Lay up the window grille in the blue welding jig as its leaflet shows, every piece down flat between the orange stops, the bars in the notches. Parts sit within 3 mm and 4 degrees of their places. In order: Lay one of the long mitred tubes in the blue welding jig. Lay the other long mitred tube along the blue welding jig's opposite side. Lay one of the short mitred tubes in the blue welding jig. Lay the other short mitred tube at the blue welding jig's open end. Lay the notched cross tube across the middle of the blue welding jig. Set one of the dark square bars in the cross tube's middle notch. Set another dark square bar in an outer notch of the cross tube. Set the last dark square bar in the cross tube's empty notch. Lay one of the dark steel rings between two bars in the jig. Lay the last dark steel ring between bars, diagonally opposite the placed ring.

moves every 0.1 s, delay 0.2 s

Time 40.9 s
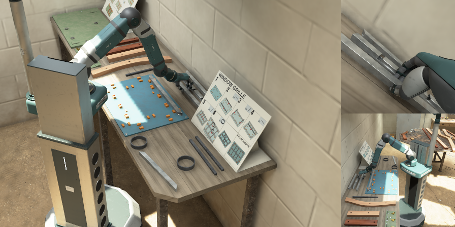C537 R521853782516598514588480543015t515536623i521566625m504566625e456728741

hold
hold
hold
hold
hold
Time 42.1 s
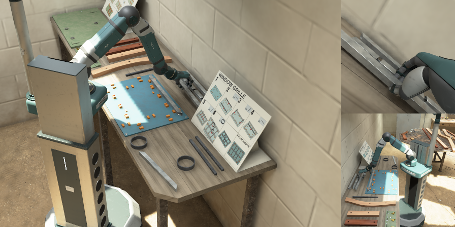C537 R520847782516598514588480543015t517536623i521566625m504565625e453723739

R461480523502493501500
R454486527502492501500
R452489529502492501500
R452491530502491501500
R451492530502491502500
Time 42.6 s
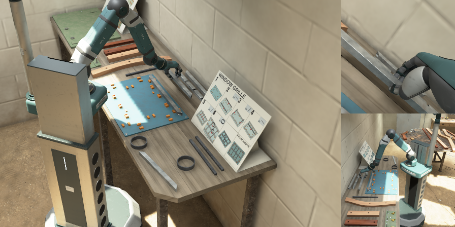C537 R503838792514597518583479551015t517536623i521566625m504565625e443715740

R451492530502491502500
R451492530502490501500
R450492531503490501500
R450492531503490502500
R450492530502490502500
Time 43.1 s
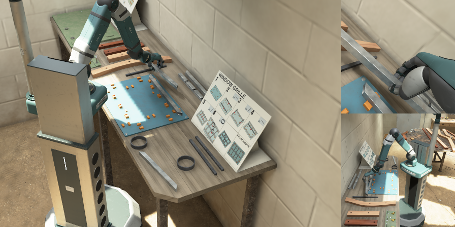C537 R478834806508597523574478564015t517536623i521566625m504565625e431710745

R450492530502489502500
R450492530502489502500
R450492531502489502500
R450492530502490503500
R450492530502490503500
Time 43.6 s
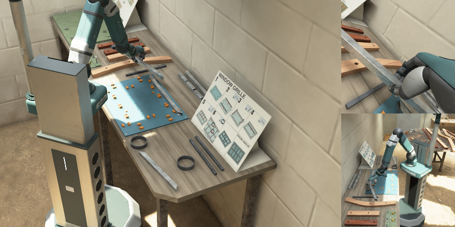C537 R453830821501596527561478576015t517536623i521566625m504565625e420708749

R450492530501490502500
R450492531501490502500
R450492530502490502500
R450492530502490503500
R450492530501491503500
